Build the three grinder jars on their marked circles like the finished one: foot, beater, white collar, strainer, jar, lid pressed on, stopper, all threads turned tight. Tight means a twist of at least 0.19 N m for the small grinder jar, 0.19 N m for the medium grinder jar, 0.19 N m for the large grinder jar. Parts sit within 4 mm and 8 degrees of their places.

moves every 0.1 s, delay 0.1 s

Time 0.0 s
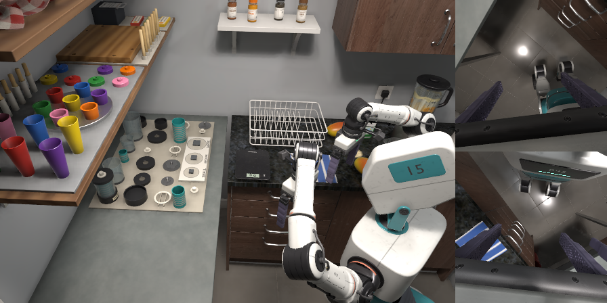C540 R604705467500600500429500429128e671664489 L558717427500600500571500571128e548675357

hold
R500498500 L500498500
R500494500e500494500 L500494500e500494500
R500489500e500488500 L500489500e500488500
R500485500e500483501 L500484500e500483500
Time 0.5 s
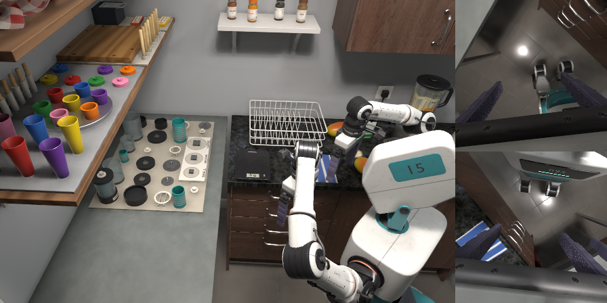C540 R604703467500600500429500429128e671663489 L558715427500600500571500571128e548674357

R500480500e500480500 L500480500e500480500
R500475500e499479499 L500476500e501478501
R500475500e499479498 L501475500e501479502
R500478500e499480499 L500478500e500480501
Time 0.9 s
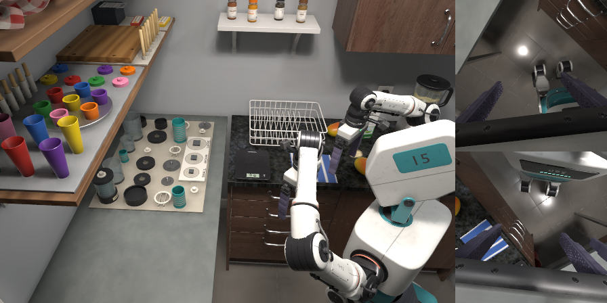C540 R604693467500600500429500429128e671655489 L558705427500600500571500571128e549665357

R500480500e500480500 L500480500e500480500
R500480500e500480501 L500480500e500480500
R500480500e500480500 L500480500e500480500
R500481500e500480500 L500481500e500480500
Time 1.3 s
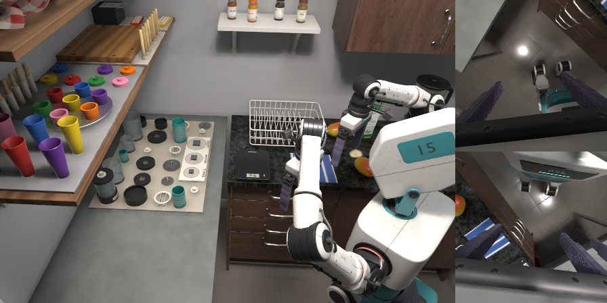C540 R604683467500600500429500429128e671646489 L558695427500600500571500571128e549656358

R500481500e500480500 L500481500e500480500
R500481500e500480501 L500481500e500480500
R500481500e500480501 L500481500e500480500
R500481500e500480500 L500480500e500480500
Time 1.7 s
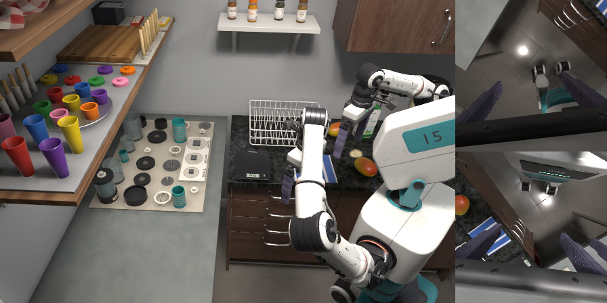C540 R604675467500600500429500429128e671637489 L558687427500600500571500571128e549647358

R500480500e500480500 L500480500e500481500
R500479500e500480500 L500480500e500480500
R500480500e500480500 L500480500e500480500
R500480500e500480500 L500480500e500480500
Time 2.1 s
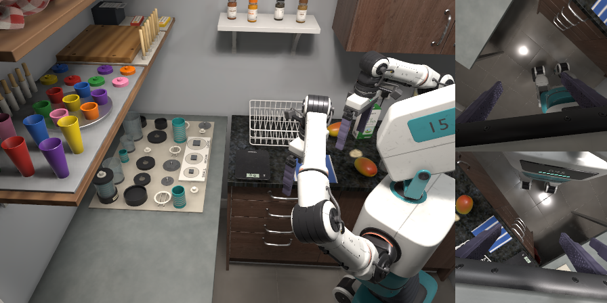C540 R605666467500600500429500429128e671628489 L558678427500600500571500571128e549638358

R500480500e500480500 L500480500e500480500
R500482500e500480500 L500482500e500480499
R500485500e501480501 L500485500e499481499
R500490500e502484502 L500490500e498486498
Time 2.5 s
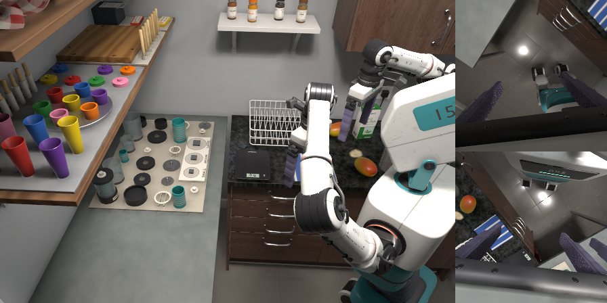C540 R605657467500600500429500429128e671619489 L558669427500600500571500571128e549629358

R500496500 L500495500
hold
hold
hold
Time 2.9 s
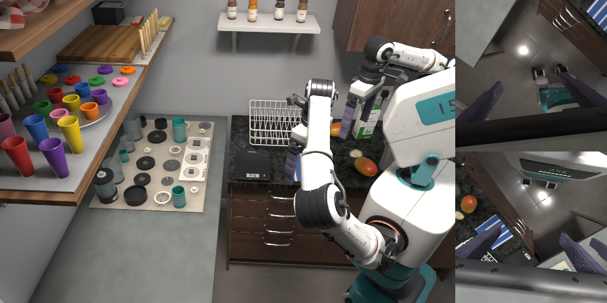C540 R604656467500600500429500429128e671615489 L558667427500600500571500571128e548626357

R502506502500505500500 L488510501499504503500
R503513505500511500500 L475522502499508506500
R503515507500512500500 L465531504499510508500e487512498
R503515506500512500500 L459535506499511510500e487512499
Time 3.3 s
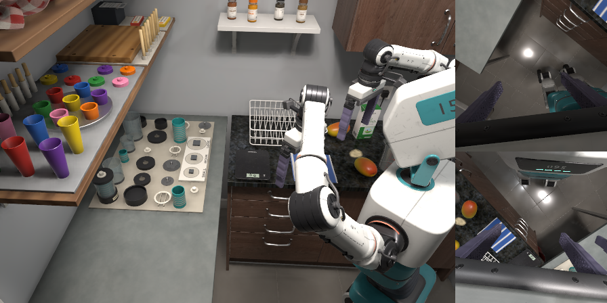C540 R605659469500600500422500437128e673615490 L551674428494600499576505565128e546628357

R504515506500513500500 L458536509500512511500e486514499
R504515506500512500500 L459536513502513511500e486516499
R504515506500512500500e507503507 L460537517504513510500e486518498
R504515506500513500500e505506511 L462537519505513510500e486519497
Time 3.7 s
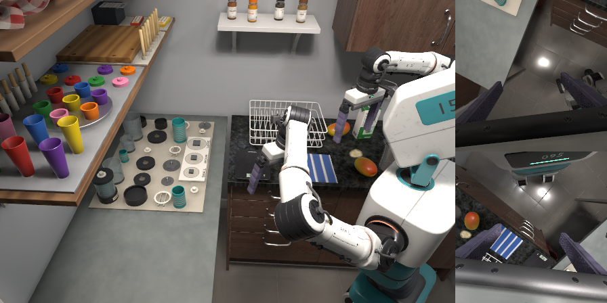C540 R607666471500600500412500453128e677615492 L532690432479598502585517549128e540634357

R504516506500512500500e505505510 L465536522507514510500e486520496
R504516506500512500500e505506510 L467536526509514510500e486521495
R504515506500512500500e503507512 L472536528510513509500e487522494
R504515506500512500500e504506509 L477534529512513507500e488524493
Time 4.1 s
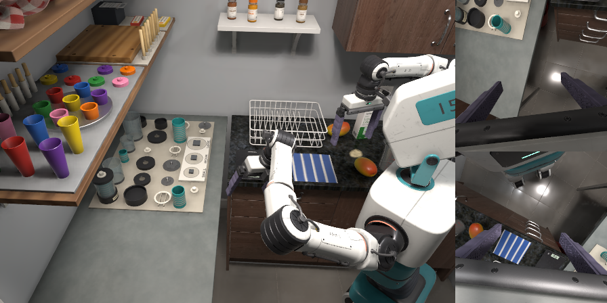C540 R609674474500600500404500471128e679618497 L517707442467593518591526533128e533643356

R504515506500512500500 L483532529513513506500e489525490
R504515506500513500500e505505508 L488529527514513505500e490525490
R504515506500513500500e503508512 L494526526515513503500e492525488
R504516506500512500500 L499525525516512501500
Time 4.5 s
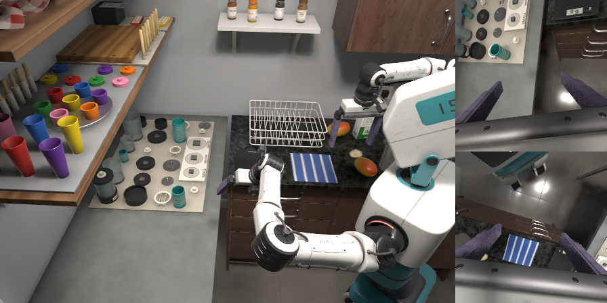C540 R611680477500600500400500491128e681620501 L510721455465584542594529520128e528654353

R504516506500512500500 L504522522516512500500
R504515506500512500500e504506508 L508519519516512500500
R504515506500512500500e502509512 L512516516516511498500
R504516507500512500500 L516514513516511497500
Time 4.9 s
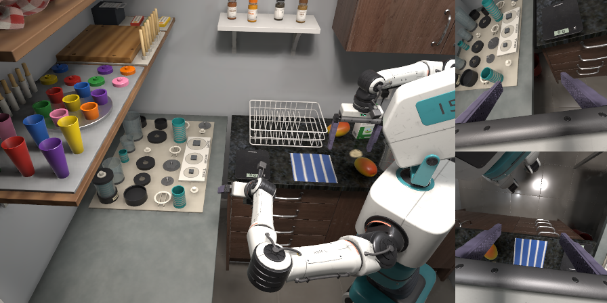C540 R612688480500600500400500509128e683623504 L512731464475571566596526508128e526665347

R504516507500512500500 L518510510516510496500
R504515505500512500500 L520508506516510495500
R504515506500512500500 L521505502515510495500
R504516506500512500500e503506506 L522503498515510494500
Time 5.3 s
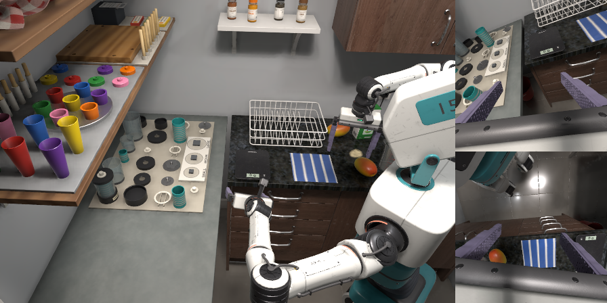C540 R614695482500600500404500528128e685625507 L520735468491554584598520498128e526675341

R503516506500513500500e502509510 L523501496515510493500
R504515506500513500500 L524499493515509493500e505509488
R504515506500512500500 L524497489515509493500e506514486
R504515506500512500500 L525496485515510492500e505514487
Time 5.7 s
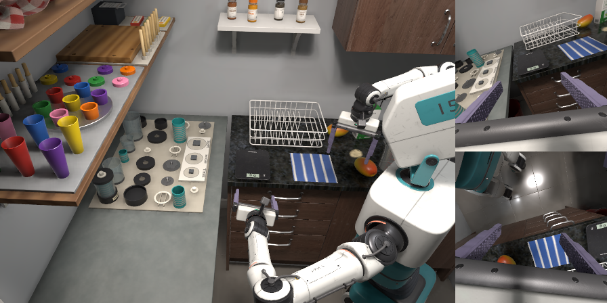C540 R616702485500600500412500547128e686629510 L531736465508533594599512488128e529680335

R504515506500512500500 L523493482515509491500e506511488
R503515506500512500500e502507507 L523492479514509491500e507512488
R504515506500511500500e501511511 L521491478513509491500e507511489
R503514505500510500500e501508508 L517492479511507492500
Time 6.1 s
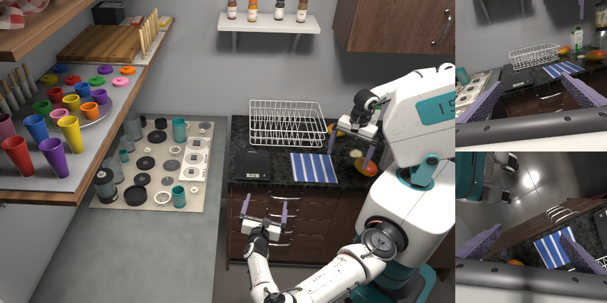C540 R617709488500600500422500562128e687630512 L541733457524510597597503476128e532685329

R502508503500507500500 L509495487507504496500
L503498496503502499500
hold
R500500500 L500500501
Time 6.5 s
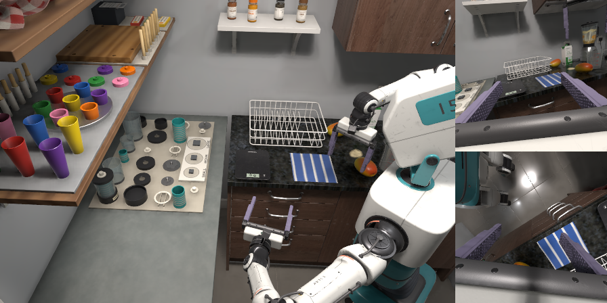C540 R618712489500600500427500569128e688632514 L545731452529500596596500471128e534687327

hold
hold
hold
R500503500e498503503
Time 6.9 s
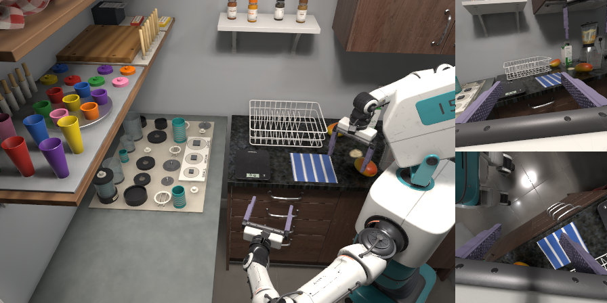C540 R618712489500600500427500568128e688632514 L545731452529500596596500471128e534687327

R501507499500501499500e495508508
R502511498500502498500e492514512
R503514498500503498500e491520515
R502516497500504498500e490525518
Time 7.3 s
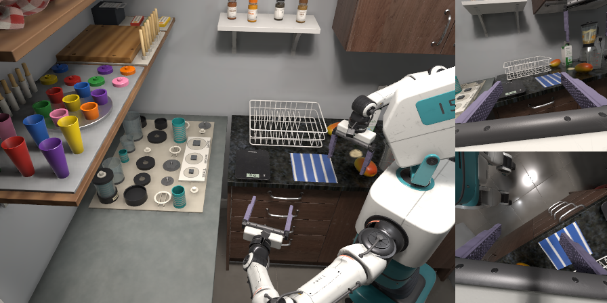C540 R618715488502600500429501570128e686636517 L545731452529500596596500471128e533687327

R502517498500505499500e489528518
R501518499500507500500e491531518
R501518499500508500500e492533517
R500517499500508501500e494533515
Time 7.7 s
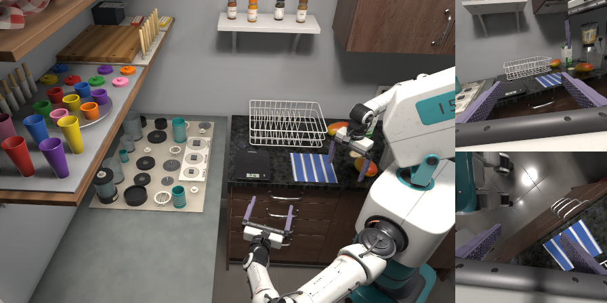C540 R619723488503600500435502576128e682648525 L545731452529500596596500471128e534687327

R499514500500508502500e496531512
R500511501500508502500e498527509
R500509501500507501500e499522507
R500507501500505501500e498515503
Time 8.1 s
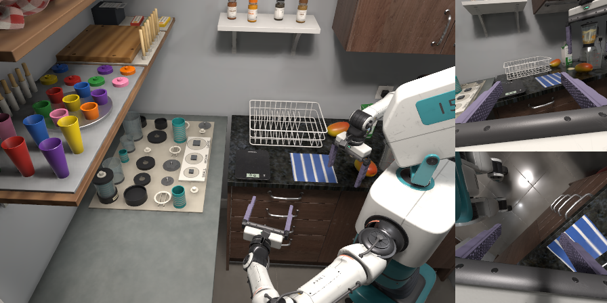C540 R619729488501600500445501584128e680662531 L545731452529500596596500471128e533687327

R500504501500503501500e500508501
hold
hold
hold
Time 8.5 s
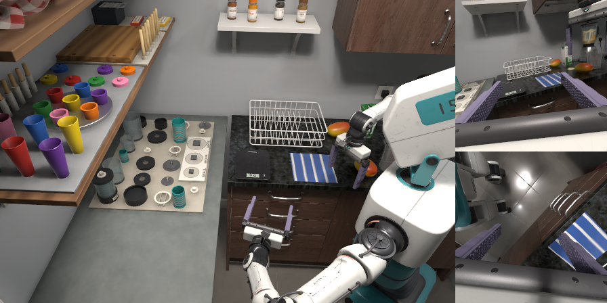C540 R619730488500600500449500586128e680666532 L545731452529500596596500471128e534687327

B503500505
B509500517
R499500500 B517501533
R498500500 L498501500 B525501547
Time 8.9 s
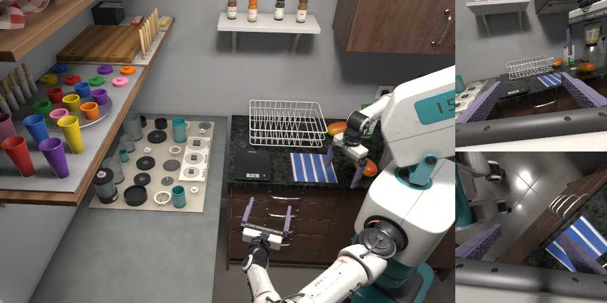C540 R615730489500600500446500584128e676666534 L542730450526500597597500474128e534687326

B532501557
B535502564
R499500500 L500500500 B537502568
R499500499 B537502569
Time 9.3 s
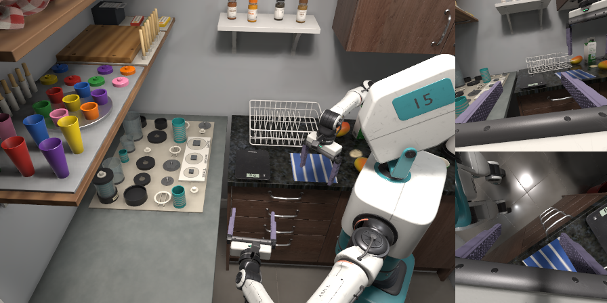C540 R589730490500600500431500573128e644666545 L524731439508500600600500492128e539687316

L500500499 B535502566
B531502558
B525502547
B518501535
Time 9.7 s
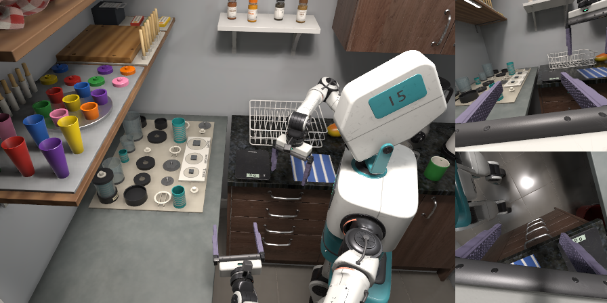C540 R561730486500600500418500558128e603666551 L508731424489500599599500511128e548687305

L501500501 B510500520
B505500506
R502500501 L501499502 B508500500
B517500499
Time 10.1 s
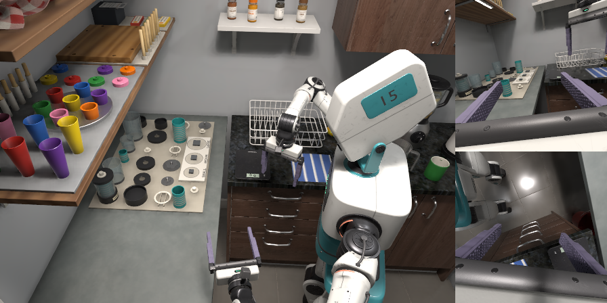C540 R554730485500600500416500554128e589666551 L504731419483500599599500517128e550687302

B528500500
B537500500
B546500500
B553500500
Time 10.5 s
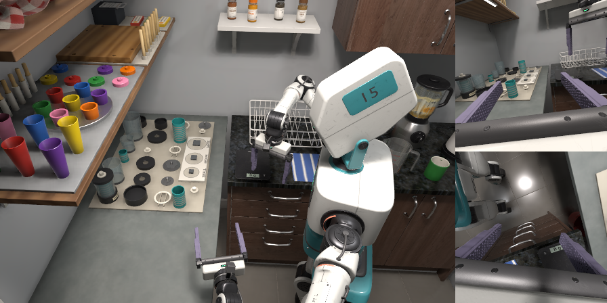C540 R542730489500600500416500554128e579666555 L491731424483500599599500517128e540687306

B558500501
B562500501
B565500500
B566500500
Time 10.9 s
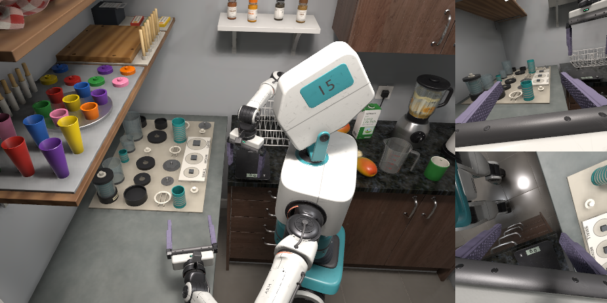C540 R516730497500600500416500554128e554666563 L466731432483500599599500517128e516687314

B565500501
B563500501
B559500500
B553500500
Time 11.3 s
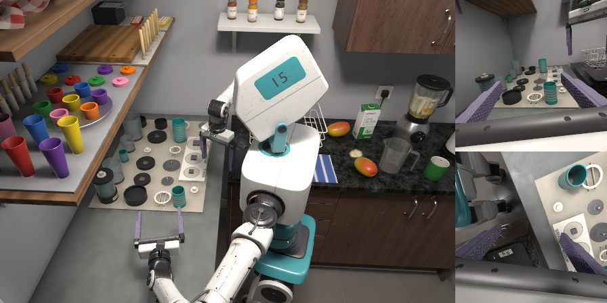C540 R488730506500600500415500553128e526666572 L438731441483500599599500517128e488687323

B546500500
B538500500
B529500500
B520500500
